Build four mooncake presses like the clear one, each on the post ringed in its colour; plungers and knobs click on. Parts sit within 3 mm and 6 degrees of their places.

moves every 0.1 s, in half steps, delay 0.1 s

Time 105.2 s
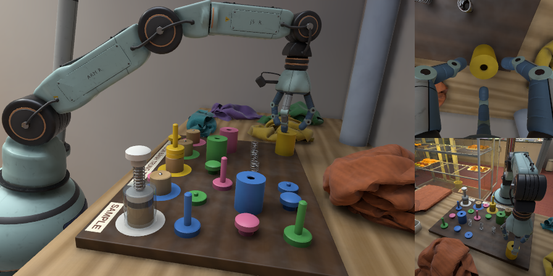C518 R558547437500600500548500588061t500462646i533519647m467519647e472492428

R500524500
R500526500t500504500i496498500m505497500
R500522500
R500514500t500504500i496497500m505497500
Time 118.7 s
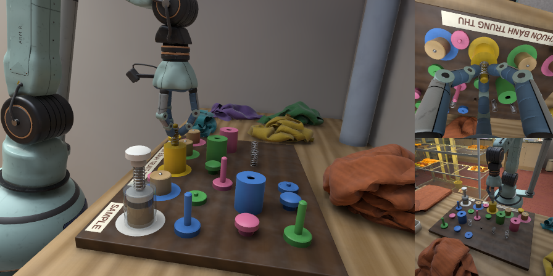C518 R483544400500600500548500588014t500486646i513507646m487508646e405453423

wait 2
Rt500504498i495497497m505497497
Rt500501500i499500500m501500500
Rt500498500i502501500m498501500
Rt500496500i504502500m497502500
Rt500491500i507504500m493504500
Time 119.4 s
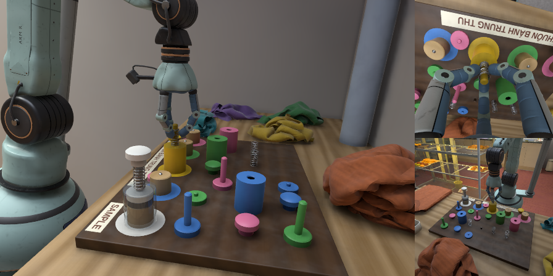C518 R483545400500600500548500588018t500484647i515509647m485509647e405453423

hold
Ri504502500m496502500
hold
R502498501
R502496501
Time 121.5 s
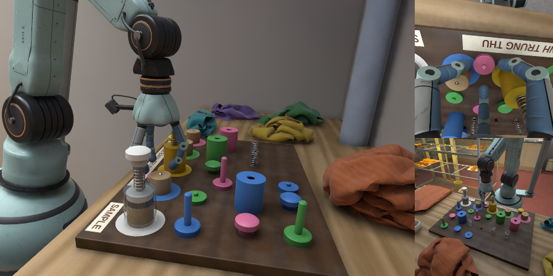C518 R475559387500600501555500584051t500467647i529517646m471517646e409453423

hold
R502508501
R500518503
R499528502
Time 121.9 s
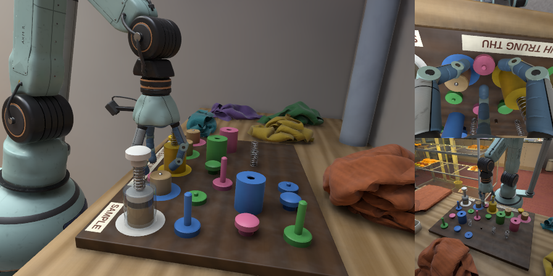C518 R475560387500600500555500584051t500467647i529517646m471517646e410453422

R500532500t500505500i496498500m504498500
R500526500
R500516500t500505500i496498500m504498500
R500508500t500505500i496498500m504497500
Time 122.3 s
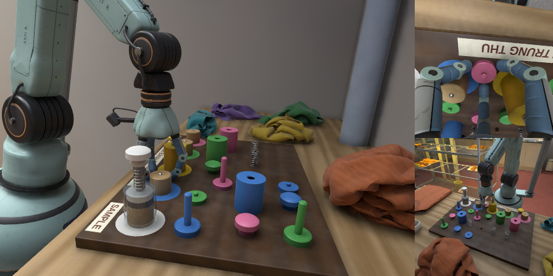C518 R475565387500600500555500584043t500471647i526515646m474515646e413454421

Rt500505500i496498500
Rt500505500i496497500m504497500
Rt500502499i498499499m502499499
Rt500506497i493496497m507496497
Rt500511496i488493495m512493495
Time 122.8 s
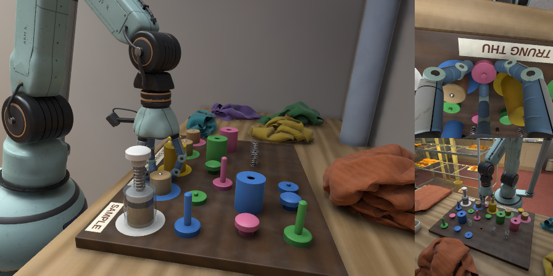C518 R475565387500600500555500584039t500473647i524514647m476514646e413454421

R499504502t500512496i487492495m514492495
R499488502
R502468501i487493495
R502438501
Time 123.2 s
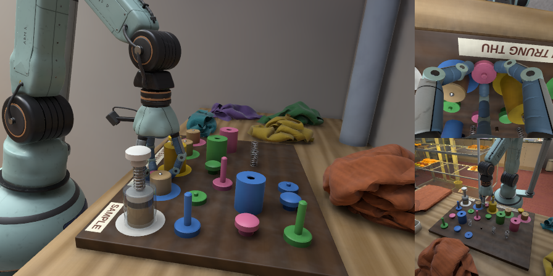C518 R475564387500600500555500584037t500474646i523513646m477514646e412454421

R501416506
R504402514500502500500
R507404524
R510416539
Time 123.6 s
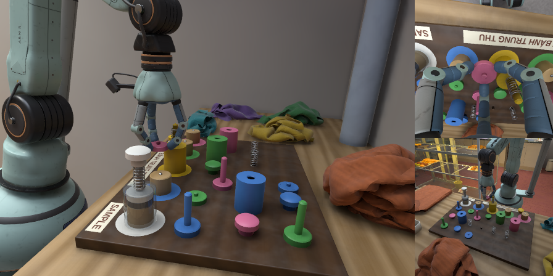C518 R476545389500600500556500583037t500474646i522514646m477514646e404453425

R514438555500502500500
R517464576
R522488590502504501500
R524498597
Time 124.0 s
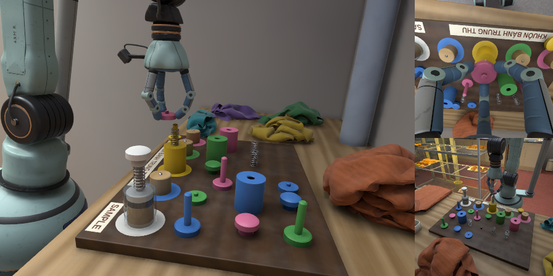C518 R479534403500600499557501582037t500474646i522514646m477514646e398453425

R524504600502504501500
R524508603
R524512603501504498500
R524518600501504498500
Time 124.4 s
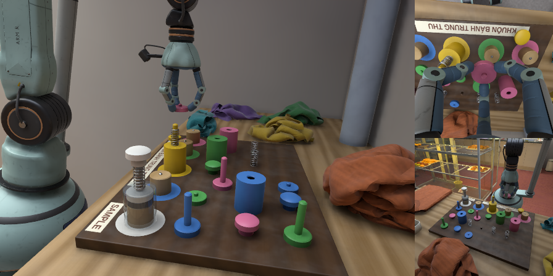C518 R484535424499600499559501581037t500474646i522514646m477514646e400452420

R523524599503504500500
R522536596503504500500
R520548586
R515558564503502500500
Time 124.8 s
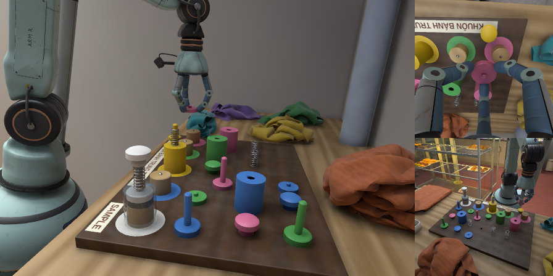C518 R489541445500600499561501579037t500474646i522514646m477514646e409453419

R510562539
R505552519
R502536507
R500520500
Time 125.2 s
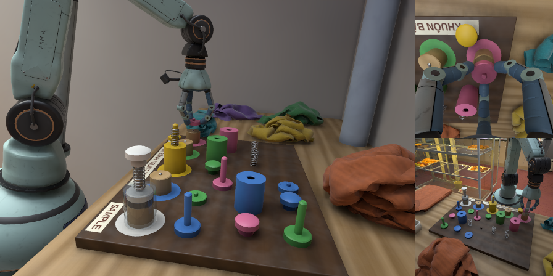C518 R491552452500600500562500578037t500474646i522514646m477514646e418455422

hold
hold
hold
R500504500
R498508499
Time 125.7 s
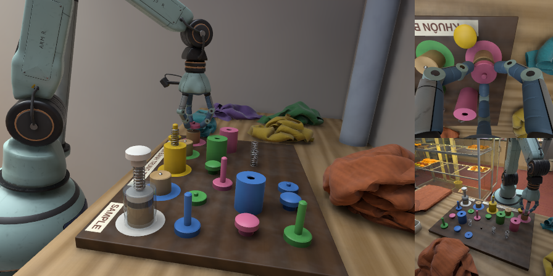C518 R491554452500600500562500578037t500474646i522514646m477514646e418455422

R498510499
R500510500i487492494m513491494
R500510500
R500508500
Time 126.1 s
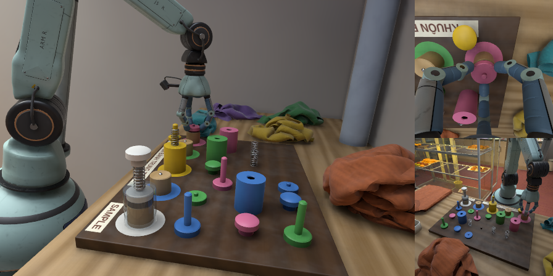C518 R491556452500600500562500578037t500474646i522514646m477514646e419455422

hold
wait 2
Rt500505498i494496497m507496497
Rt500501500i499500500m501500500
Rt500498500i502501500m498501500
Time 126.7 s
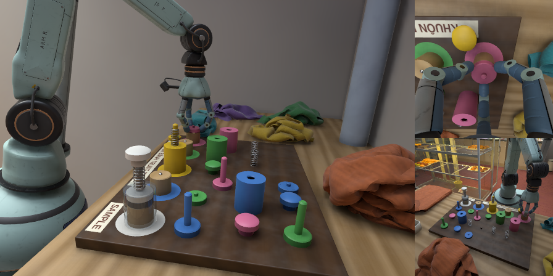C518 R491556452500600500562500578037t500474646i523514646m477514646e419455422

Rt500496500i503502500m496502500
Rt500491500i508504500m492504500
Rt500491500
Rt500495500
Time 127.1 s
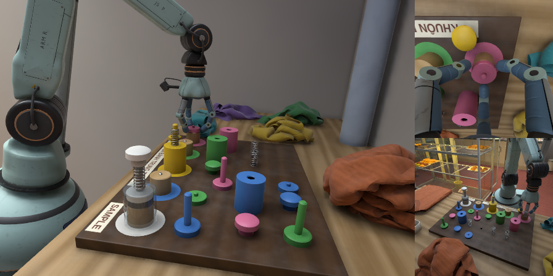C518 R491556452500600500562500578050t500467647i528516646m471517647e419455422

hold
hold
R503496500
R503488500
R498476499500502500500
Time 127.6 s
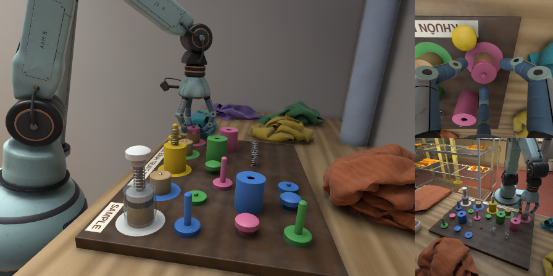C518 R491556452500600500562500578057t500464647i531518646m468518647e419455422

R488470495500508500500t500505500i496498500m504498500
R473468488500516500500
R460478483500522500500t500501500i498499500m502499500
R450492479499528502500t500505498i494496498m507496498
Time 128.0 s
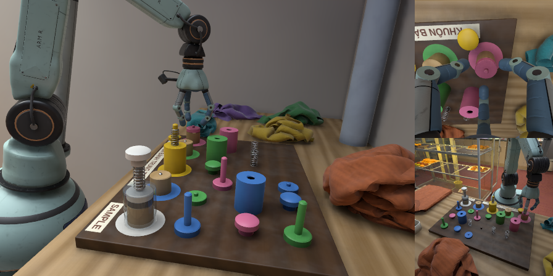C518 R488550451500600500567500574051t500467647i529517646m470517647e415454420

R452510479499526502500t500503499i497498499m503498499
R464528484500520500500t500507499i493496498m508496498
R479534491500512500500t500498501i502501501m498501501
R491530498
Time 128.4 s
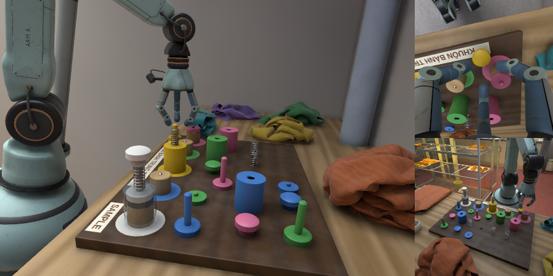C518 R479552447500600500579500561041t500472645i525514645m475514645e406453417

R498520499
R500508500
R500502500
hold
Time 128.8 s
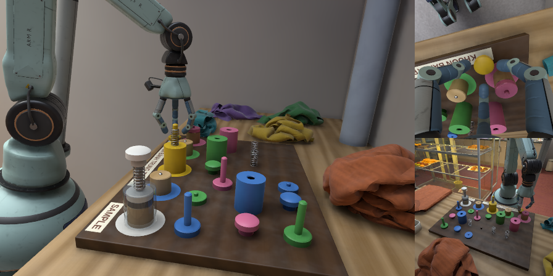C518 R478557446500600500580500560046t500469646i527516646m473516646e407453417

hold
R500508500
R498516499
R498522499
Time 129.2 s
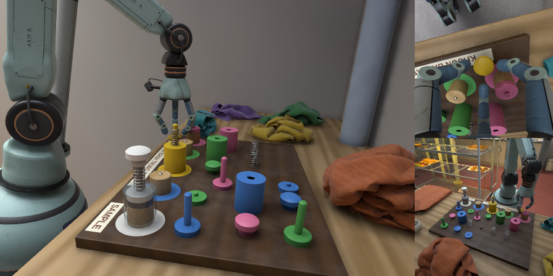C518 R478558446500600500580500560047t500469646i527516646m473516646e408453418

R500526500t500504500i496498500m504498500
R500522500
R500514500t500504500m504498500
R500506500t500504500i497498500m504498500
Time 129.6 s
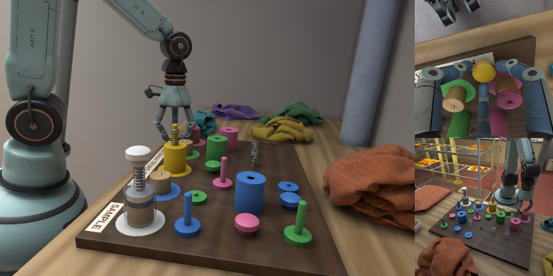C518 R478562446500600500580500560040t500472646i524514646m476514646e410453419

Rt500504500i497498500m504498500
Rt500504500i497498500m504497500
Rt500505498i494496497m507496497
Rt500516492i479488489m521488488
R500502500t500527485i467481477m533481476
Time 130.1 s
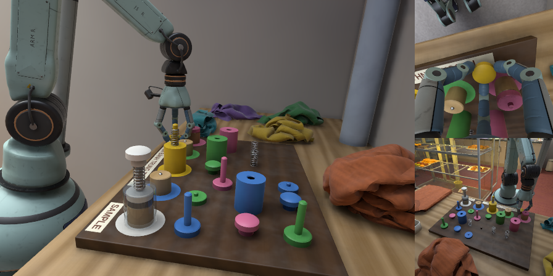C518 R478563446500600500580500560034t500475647i522513646m479513647e410454419

R500498500t500529483i464480474m535479473
R500482500m534480474
R500462497t500528484
R501438493500498500500i465479474
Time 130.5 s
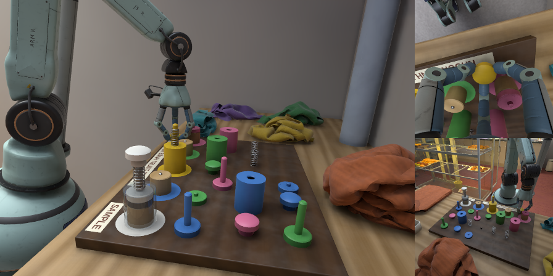C518 R478561446500600500580500560031t500477645i521513645m480512645e410453418

R503418484500496500500
R504408470500492500500
R507410454499488502500
R509424435499482502500
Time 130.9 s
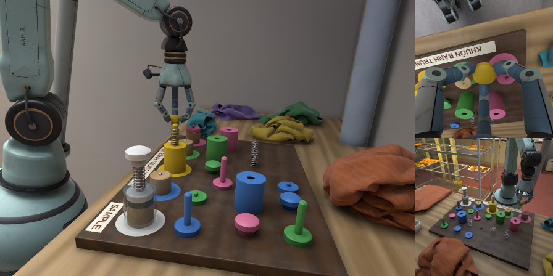C518 R478545443501600500578499562031t500477645i521513645m480512645e401453416

R511438421500478500500
R512454409500476500500
R513468402499474502500
R516482399497472500500
